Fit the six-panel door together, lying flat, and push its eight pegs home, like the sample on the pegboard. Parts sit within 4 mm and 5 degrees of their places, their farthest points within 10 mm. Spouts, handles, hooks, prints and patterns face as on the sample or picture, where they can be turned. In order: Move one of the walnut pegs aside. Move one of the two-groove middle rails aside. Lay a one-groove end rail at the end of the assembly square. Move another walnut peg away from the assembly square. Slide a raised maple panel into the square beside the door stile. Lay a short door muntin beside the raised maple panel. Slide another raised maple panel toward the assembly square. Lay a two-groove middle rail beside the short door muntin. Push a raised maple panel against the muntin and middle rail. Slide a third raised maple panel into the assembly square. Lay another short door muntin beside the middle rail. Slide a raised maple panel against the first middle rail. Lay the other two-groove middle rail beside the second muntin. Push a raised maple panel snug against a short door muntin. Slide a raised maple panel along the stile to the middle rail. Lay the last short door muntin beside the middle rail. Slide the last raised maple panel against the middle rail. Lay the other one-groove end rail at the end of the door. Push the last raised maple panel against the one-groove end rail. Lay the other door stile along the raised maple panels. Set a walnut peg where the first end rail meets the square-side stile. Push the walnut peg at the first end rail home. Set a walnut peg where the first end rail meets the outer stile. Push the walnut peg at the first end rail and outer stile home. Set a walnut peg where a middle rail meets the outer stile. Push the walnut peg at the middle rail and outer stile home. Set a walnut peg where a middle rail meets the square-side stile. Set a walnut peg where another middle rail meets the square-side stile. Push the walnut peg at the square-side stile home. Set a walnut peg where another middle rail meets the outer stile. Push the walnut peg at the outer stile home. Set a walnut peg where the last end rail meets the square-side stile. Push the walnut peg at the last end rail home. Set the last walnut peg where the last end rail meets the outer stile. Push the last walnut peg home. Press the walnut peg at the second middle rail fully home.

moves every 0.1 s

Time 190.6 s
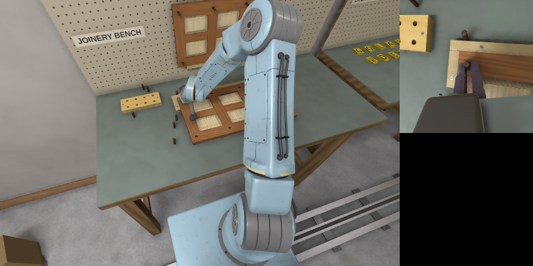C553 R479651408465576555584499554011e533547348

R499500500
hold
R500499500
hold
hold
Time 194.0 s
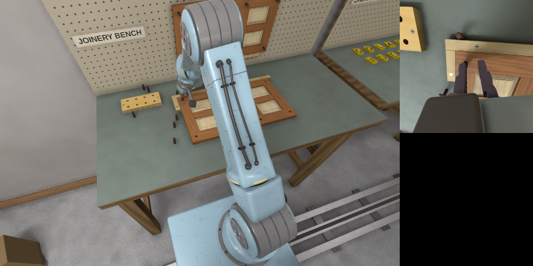C553 R480647411481593530584500554020e504543339

R498521505
R496521503
R495521501
R497521500
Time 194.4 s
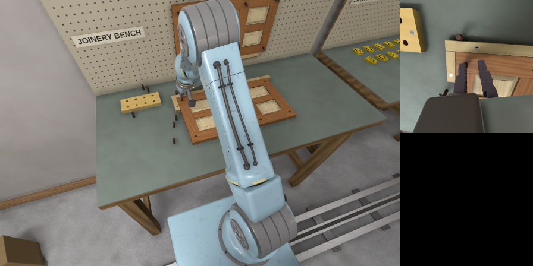C553 R480647411481594530584500554020e502544339

R499521499
R500521499
hold
hold
R499513499
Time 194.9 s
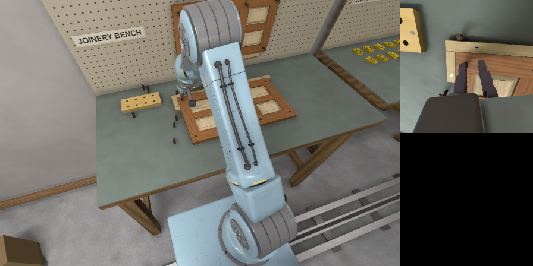C553 R480647411481593530584499554020e503543339

R499505499499500499500
R498500496499501499500
R497496491497503498500
R494496478493506496500
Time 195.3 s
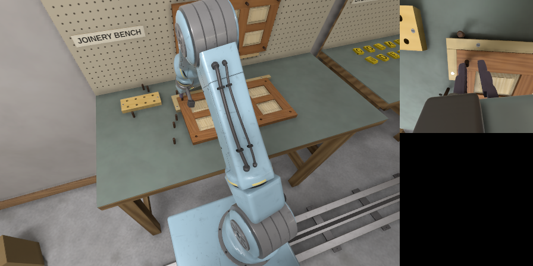C553 R480647409483594529585499553020e501542336

R491497463488510493500
R487498452484513492500
R486498450483514492500
R490498460486511494500
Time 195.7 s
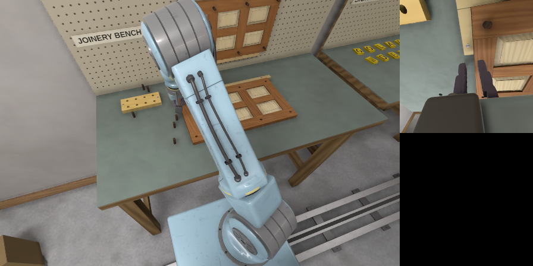C553 R474645390496600509593500537020e488540325

R493499472490507496500
R497500486495503498500
R499501496498501499500
hold
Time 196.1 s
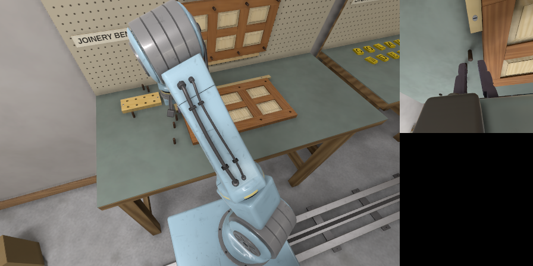C553 R472645383501600500595499530020e485540322

hold
R500508499
R500515499500499501500
R501517500
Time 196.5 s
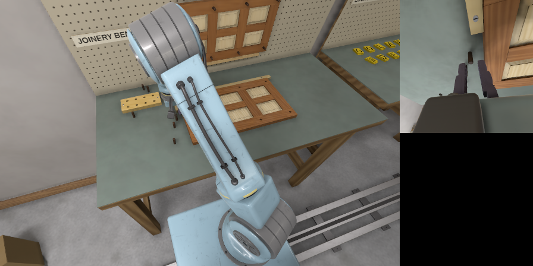C553 R472647383500600500595500530020e485542324

R502515501
R501510500
hold
R500500500
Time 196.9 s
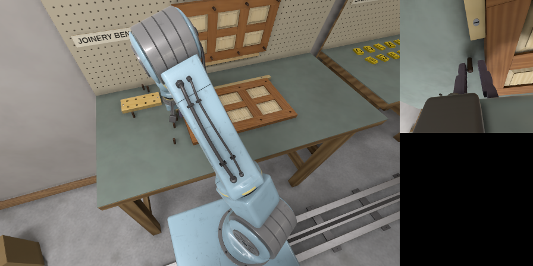C553 R473652383500600500595500531020e484543326

hold
R500500500500500500480
hold
hold
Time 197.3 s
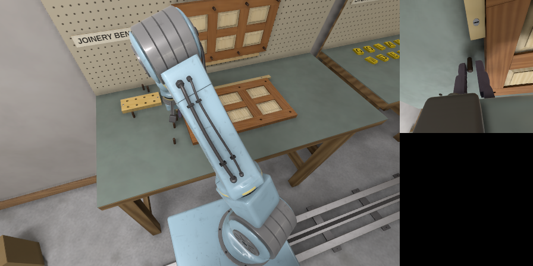C553 R473652383500600500595500531016e484543326

hold
hold
hold
hold
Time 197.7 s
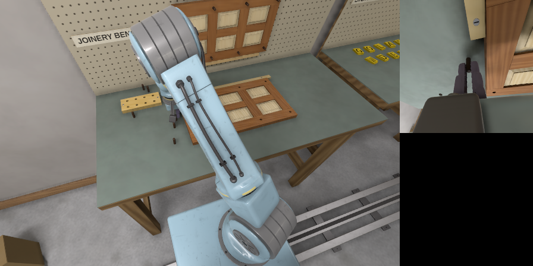C553 R473652383500600500595500531008e484543326

hold
R500492500
R501483499
R506479493
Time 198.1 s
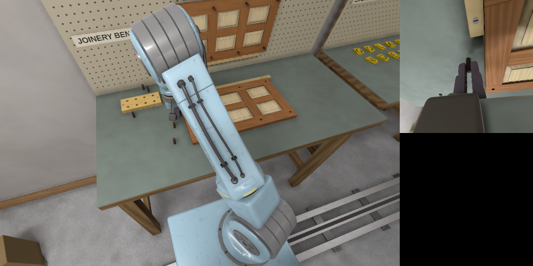C553 R473648382500600500595500531008e486541324

R513481485
R524488474
R532495464
R535499460
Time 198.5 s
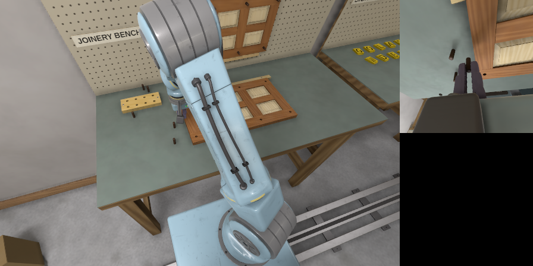C553 R482643372500600500595500531008e493533316

R534500462
R525500472
R516500481
R508501491
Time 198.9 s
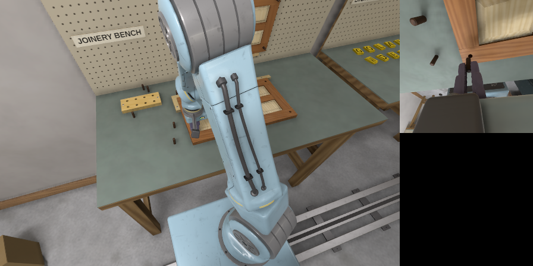C553 R494643359500600500595500531008e501526310

hold
hold
hold
R500505500
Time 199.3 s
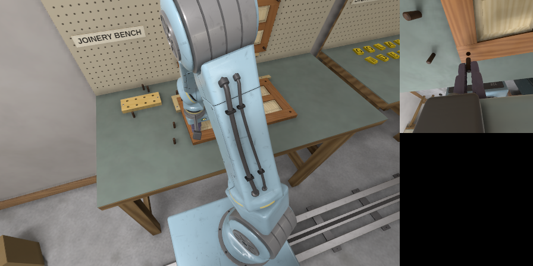C553 R494643358500600500595500531008e501526310

R500511500
R500514500
R500512500
R500511500
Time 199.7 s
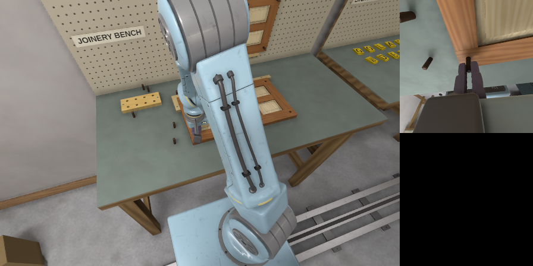C553 R495648358500600500595500531008e499529314

R499511500
R499514500
R500516500
R500514499
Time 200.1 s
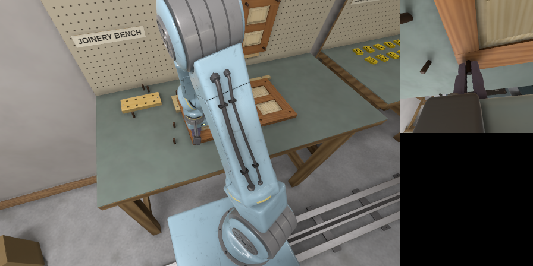C553 R494651359500600501595500531009e498530316

hold
R500509499
hold
R500508499499500500512
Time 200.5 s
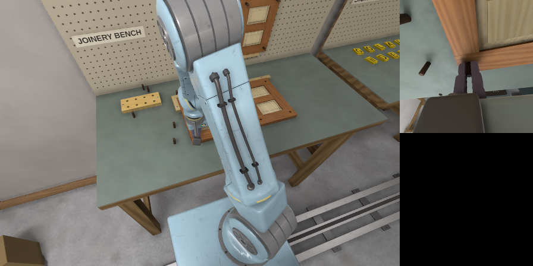C553 R494651359500600501595500531008e498530317

R500504499
R500498501
R500494501
hold
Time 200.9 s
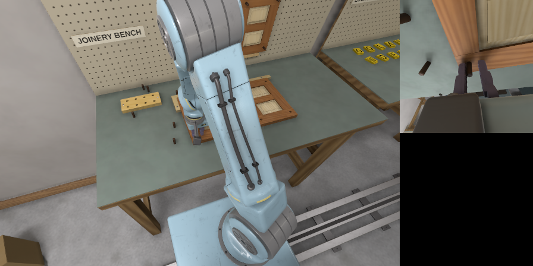C553 R494651358500600500595500531020e498530316

hold
hold
R499488500
R499478500
R503481500
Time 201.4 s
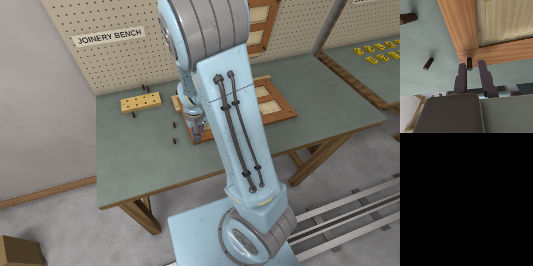C553 R494646358500600500595500531020e500528313

R507492501
R506503501
R503511500
R500512500
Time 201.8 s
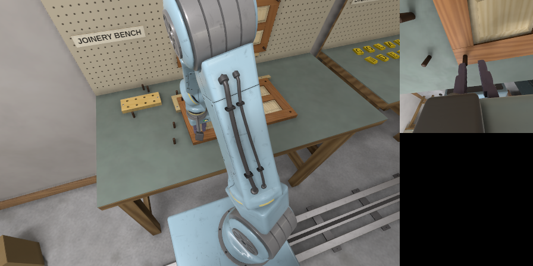C553 R496645359500600500595500531020e501527313

R500514499
R500517499
R500518499
R500518499e491510511
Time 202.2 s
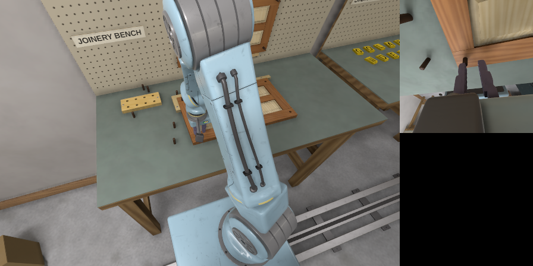C553 R496648359499600501595501531020e501528315

R500518499
hold
R500519499
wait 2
R497519498
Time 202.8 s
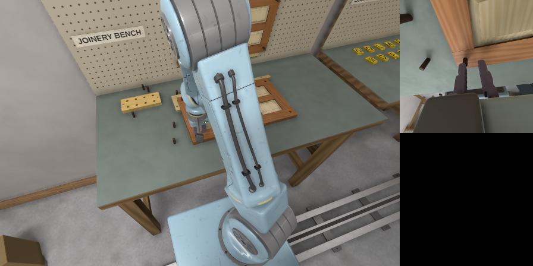C553 R496648359499600501595501531020e500528315

R495519497
R497519495
R500519494
R503519495
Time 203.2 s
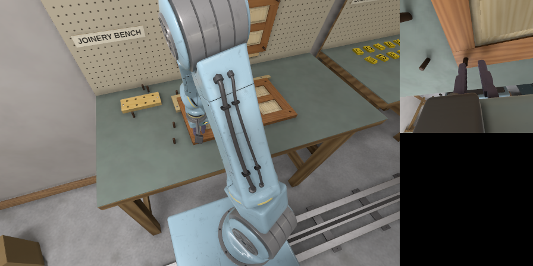C553 R496648359499600502595500531020e500528314

R505517497
R506517500
R504517503
R502517505
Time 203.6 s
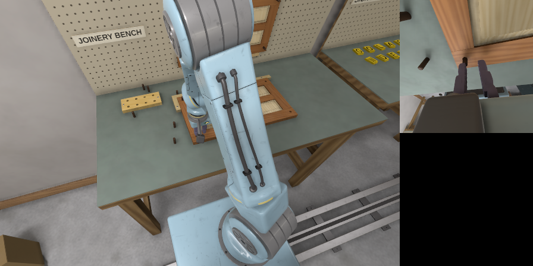C553 R497648359498600501595501531020e501528315

R500517506
R497517506
R496517504
R497517502
